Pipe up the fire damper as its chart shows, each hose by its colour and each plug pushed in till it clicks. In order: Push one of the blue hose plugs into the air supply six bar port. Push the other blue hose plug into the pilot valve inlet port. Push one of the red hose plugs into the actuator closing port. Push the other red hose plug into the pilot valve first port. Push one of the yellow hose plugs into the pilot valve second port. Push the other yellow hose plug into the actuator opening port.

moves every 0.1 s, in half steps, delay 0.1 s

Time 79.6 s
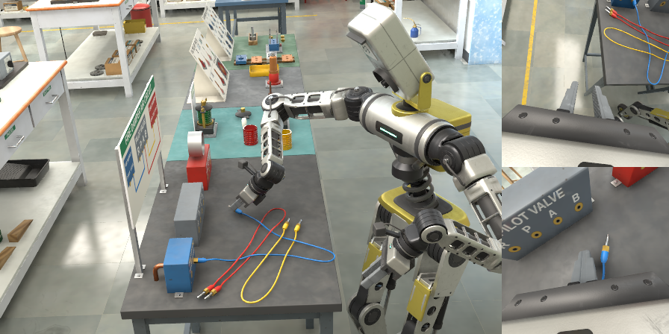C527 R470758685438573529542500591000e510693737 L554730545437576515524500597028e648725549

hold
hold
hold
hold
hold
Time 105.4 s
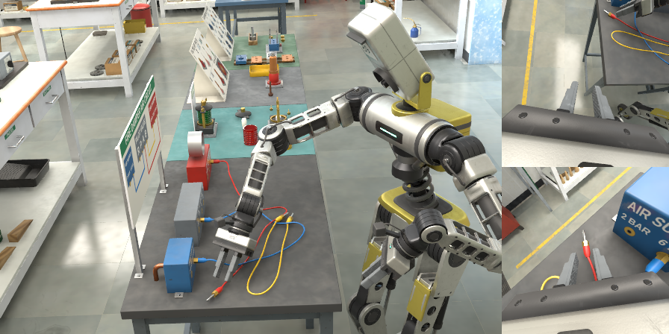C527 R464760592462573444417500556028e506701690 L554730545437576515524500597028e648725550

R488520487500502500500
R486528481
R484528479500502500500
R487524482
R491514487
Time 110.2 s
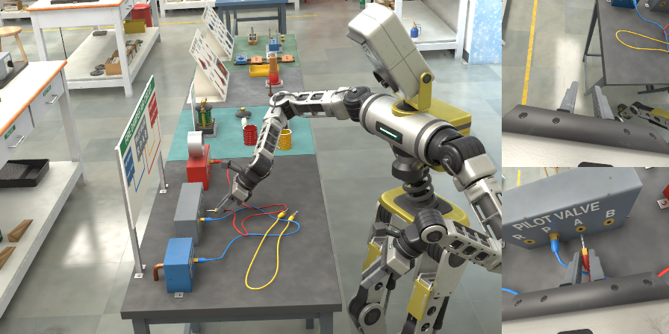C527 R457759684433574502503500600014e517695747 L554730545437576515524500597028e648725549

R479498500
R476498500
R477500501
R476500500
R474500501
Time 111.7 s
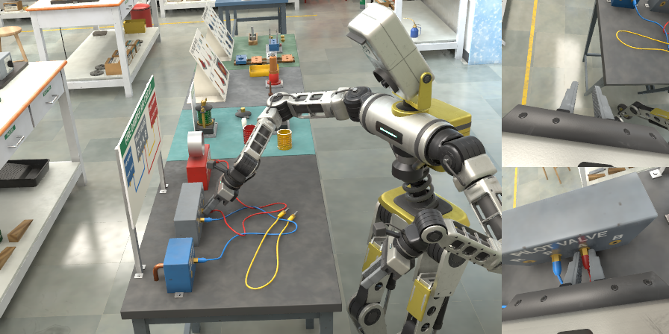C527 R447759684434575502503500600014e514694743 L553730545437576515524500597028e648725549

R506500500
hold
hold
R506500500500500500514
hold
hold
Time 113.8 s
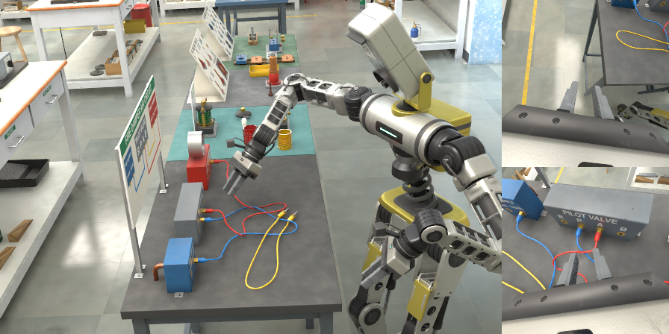C527 R468741683444576466449500586028e532683764 L554730545437576515524500597028e648725549

R533482498500464500500
R534482499500464500500
R534482499501462499500
R533480498501462499500
R531482499500464500500
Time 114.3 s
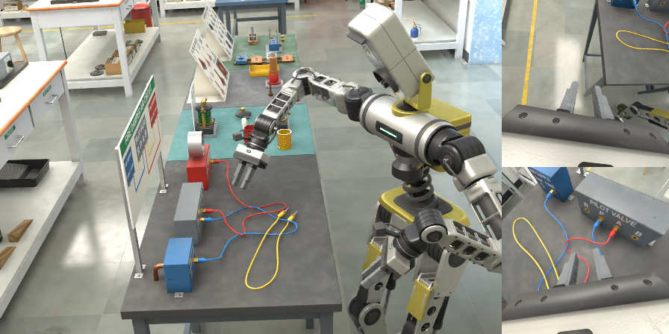C527 R478736682460577450422500563028e540680769 L554730545437576515524500597028e648725549

R531484502500464500500
R527486500500470500500
R518490500500480500500
R511494498501488499500
hold
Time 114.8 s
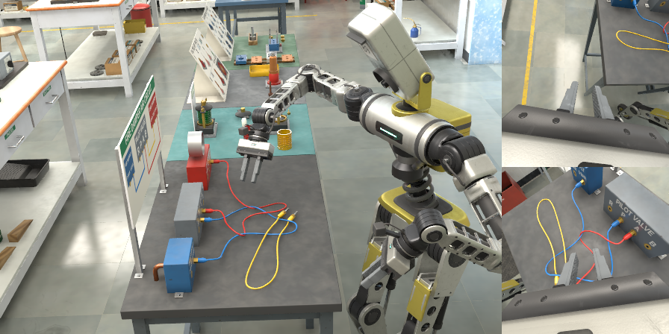C527 R484732682474576441409500541028e543679771 L554730545437576515524500597028e648725549

hold
hold
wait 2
B500500496
B500500489
B500500482
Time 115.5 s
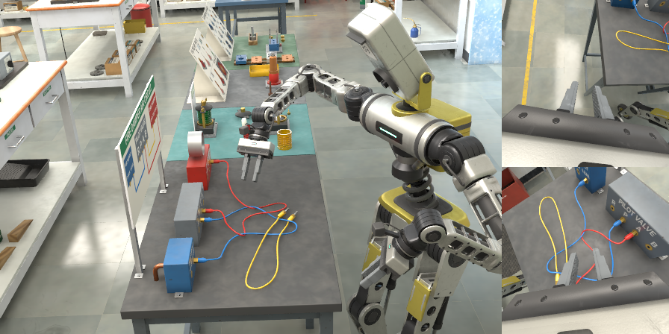C527 R485732684474577442409500541028e544679771 L552730545438576516525500597028e647725549

B500500474
R500500503 L499500501 B500500467
B500500460
B500500453
B500500447
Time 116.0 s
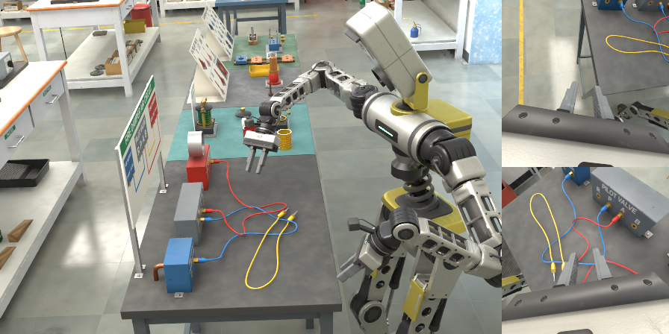C527 R489732701466577446415500553028e560679780 L537730555440576524538500593028e631725545

B500500442
R501500501 B500500436
L499500501 B500500431
B500500428
B500500425
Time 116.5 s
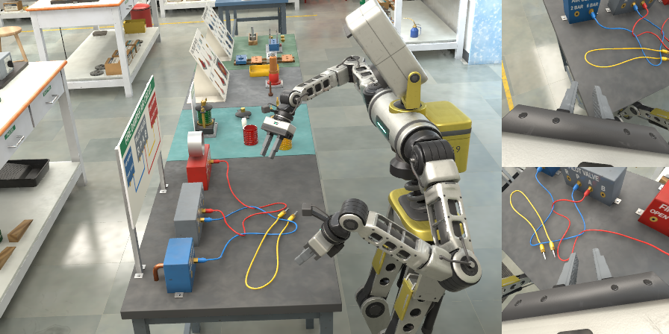C527 R504732730454577456431500572028e592679789 L513730577448577538560500580028e602725544

B500500422
B500500419
B500500418
B500500417
B500500417
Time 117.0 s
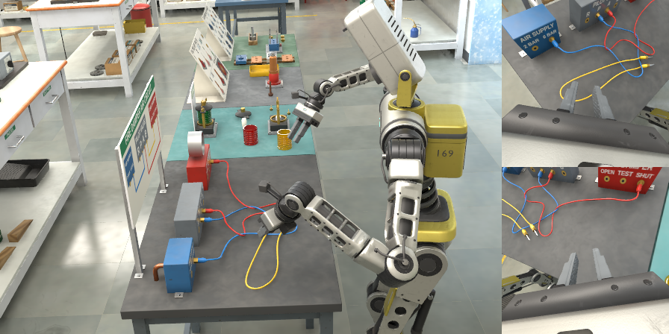C527 R527732757443577470453500589028e624679790 L494730607461577551579500561028e574725550

B500500418
B500500420
B500500423
B500500425
B500500428
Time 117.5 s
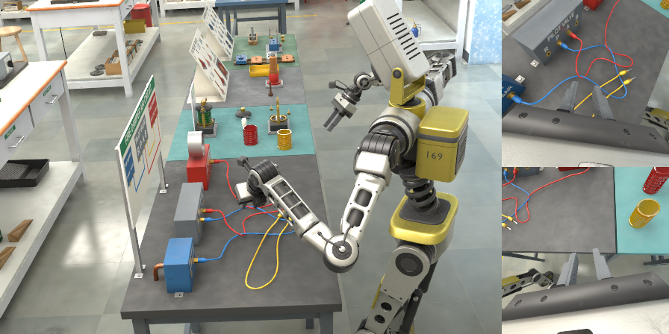C527 R564732780437577490485500599028e670679777 L483730649480577561595500531028e537725571

B500500433
B500500438
B500500443
B500500448
B500500455
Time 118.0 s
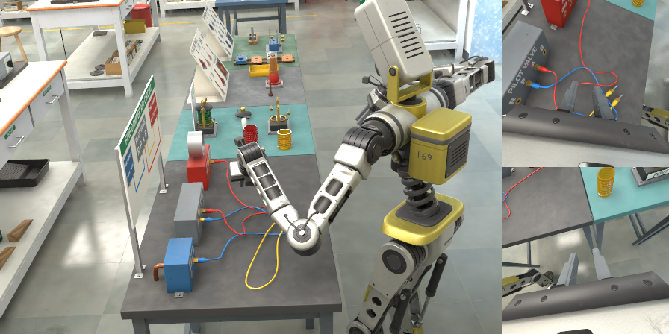C527 R591732787436577504507500600028e691679763 L484730677493577564599500510028e521725587

L499500499 B500500461
R497500500 B500500468
B500500476
B500500484
R497500500 L500500497 B500500491
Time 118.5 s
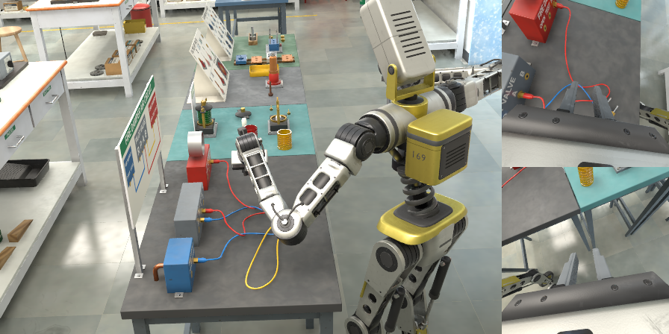C527 R607732789437577512520500598028e706679751 L487730693502577564600500497028e512725601

hold
R500500500
hold
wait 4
L506508498500504500500
L515520492500510500500
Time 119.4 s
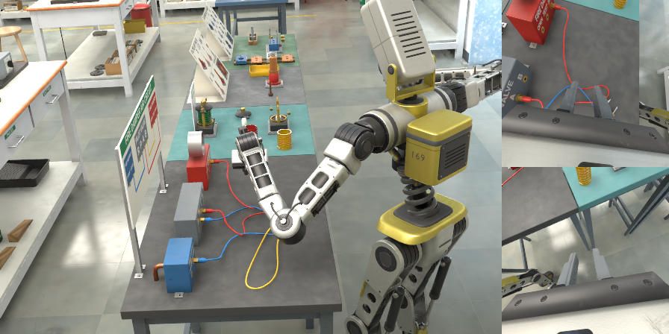C527 R608732789437577513520500598028e706679750 L487730693502576564600500497028e512725601

L526538485500520500500
L535552480499528501500
L541562474497534500500
L544564472497536500500
L544566472499536499500
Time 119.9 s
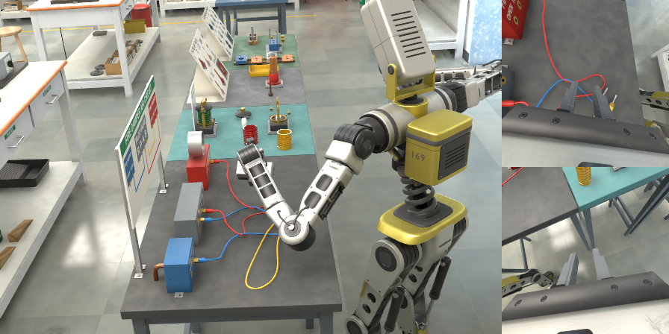C527 R608732789437577513520500598028e706679750 L496743688517577561596500473028e520729596

L543564473500534500500
L535554477499530501500
L529542482499524501500e516506494
L521530487499516499500
L513520491499510499500
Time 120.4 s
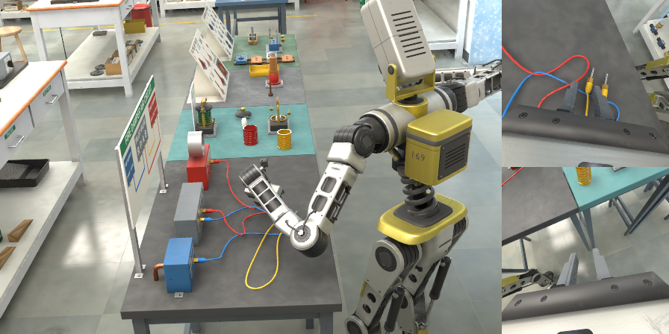C527 R608732789437577513520500598028e706679750 L506757682533577554585500448028e526730593

L506510495
L503504497500502500500
hold
hold
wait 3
L504510507499500501500
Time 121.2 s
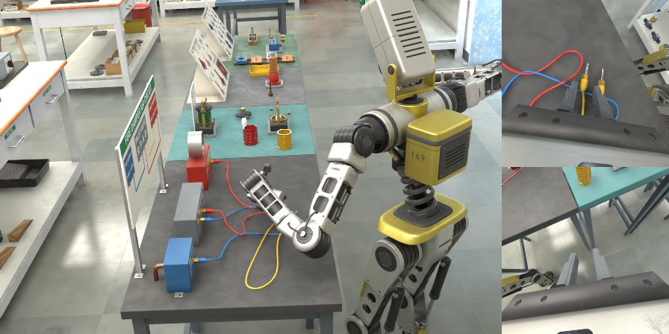C527 R608732789437577513520500598028e706679750 L507759681535577553584500445028e527730592

L506520513
L509526519
L510528520
L509524516
L506516510
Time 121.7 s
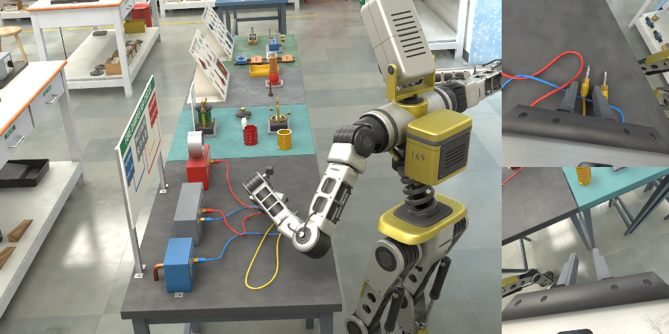C527 R608732789437577513520500598028e706679750 L509764684534578552584500445028e527732594

L504508504
hold
hold
L500500500500500500472
hold
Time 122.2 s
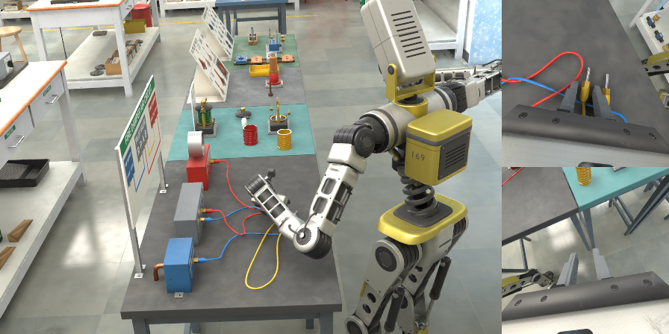C527 R608732789437577513520500598028e706679750 L510767686534578552584500445027e527733595

hold
hold
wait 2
L497496500500496500500
L494492502500488500500
L491488505500478500500
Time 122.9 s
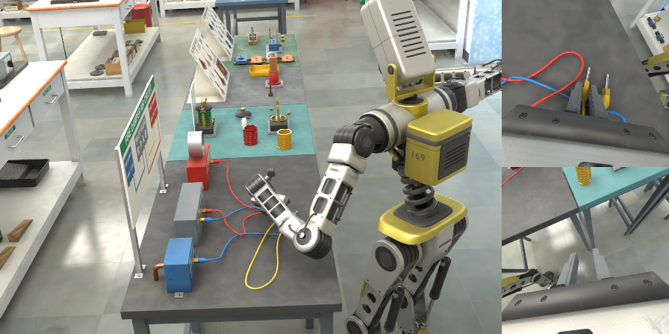C527 R608732789437577513520500598028e706679750 L510766686532578554586500449014e528733595

L485484508501470501500
L481482509501466501500
L478482509500464500500e523514501
L477482507501464499500
L475484508501462499500
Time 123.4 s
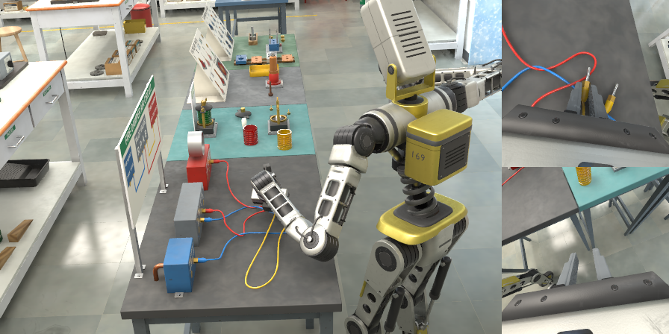C527 R608732789437577513520500598028e706679750 L504761688514578561598500478014e533736594

L474488510500462500500
L472490511501464501500
L474494510501464501500
L473496508500462500500
L471496510500462500500
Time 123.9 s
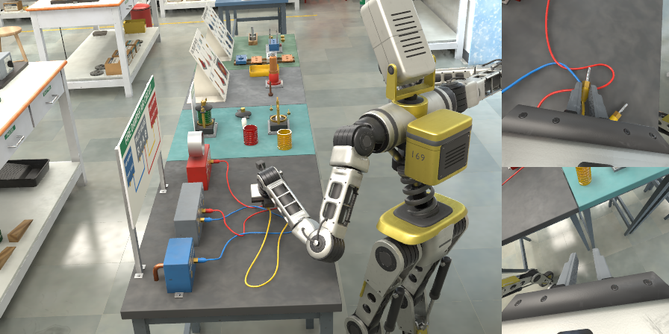C527 R608732789437577513520500598028e706679750 L498759690494577563600500510014e536739597

L470496508500464500500
L471498507500464500500
L471498507501462501500
L474498507501462501500e516524539
L473496505500464500500e513524542
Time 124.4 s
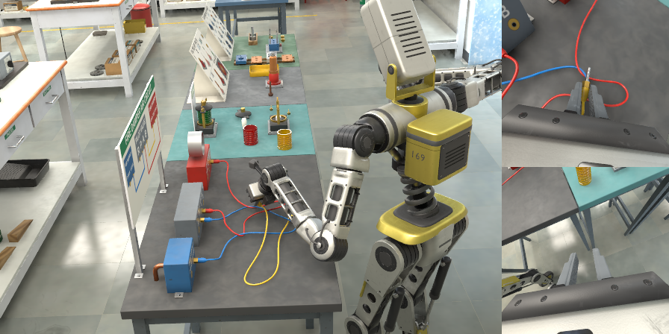C527 R608732789437577513520500598028e706679750 L489758693470577556588500547014e540745606

L471496507500464500500
L473498505500464500500
L476498506500464500500e490504525
L476498506500466500500e430468479
L476498506500468500500e373424447
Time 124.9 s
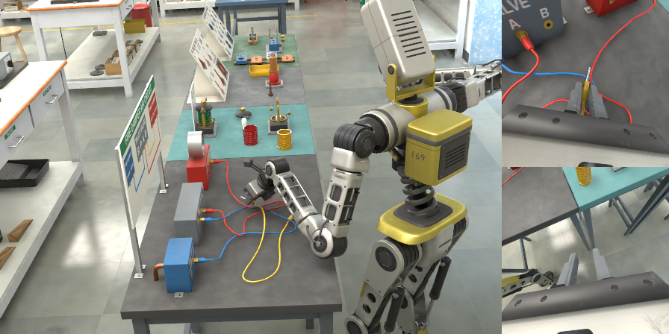C527 R608732789437577513520500598028e706679750 L483758694455577545570499572014e541748614

L477500504500468500500e360400456
L476500503500464500500e380406488
L474498501501462499500e411426514
L473498500501462499500e437448529
L474498501501462499500e454466538
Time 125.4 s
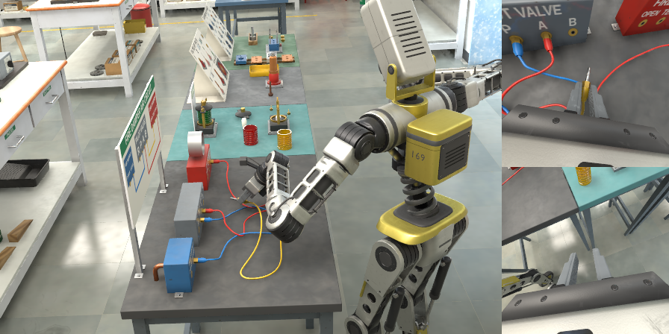C527 R608732789437577513520500598028e706679750 L475757695441577525539500592014e507724610

L476498503501462501500e466482543
L476498503500464500500e476490545
L474498504500466500500e484496546
L470500505500468500500e489498545
L464504508500478500500e489494533
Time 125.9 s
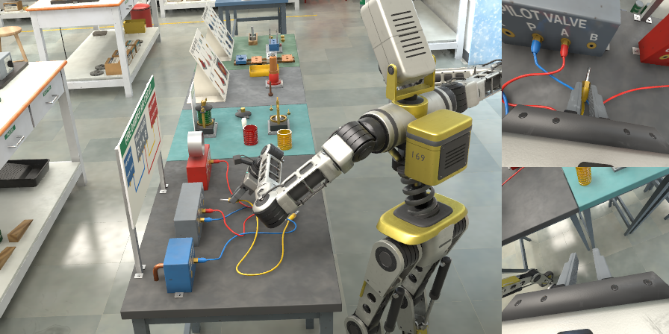C527 R608732789437577513520500598028e706679750 L468757696436577506510500600014e501722619

L457506509500490500500e485484519
L461506508e485480508
L471506504e490484501
L484506503e493486498
L493502501e493488498
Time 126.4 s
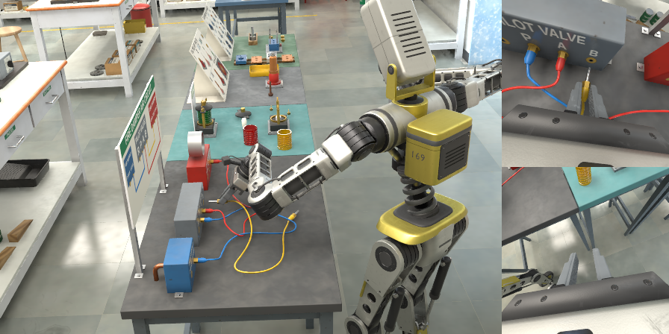C527 R608732789437577513520500598028e706679750 L459759698436577501502500600014e497717625

L497500500e496492498
hold
hold
hold
hold
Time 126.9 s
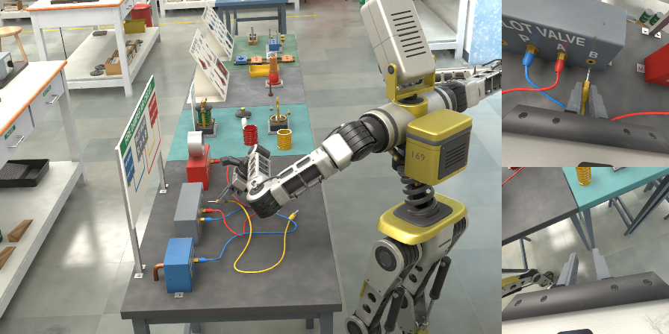C527 R608732789437577513520500598028e706679750 L459759698436577501502500600014e497716625

hold
hold
hold
hold
hold
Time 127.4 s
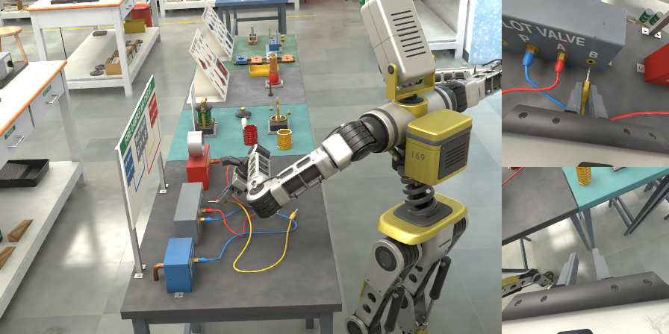C527 R608732789437577513520500598028e706679750 L459759698436577501502500600014e497716625

hold
hold
hold
hold
L493500501501498499500
L487500503
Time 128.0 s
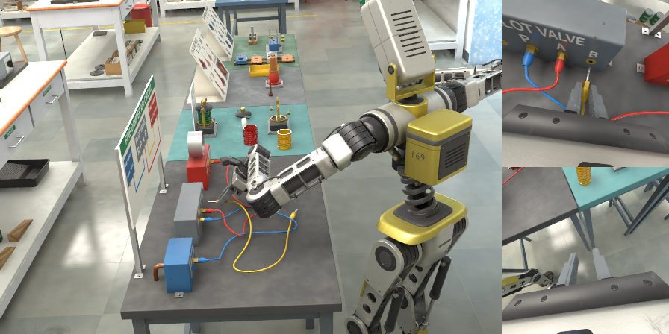C527 R608732789437577513520500598028e706679750 L459759698436577501502500600014e497716625

L481498503
L477498501
L472498501
L469500501
L469498501500500500500
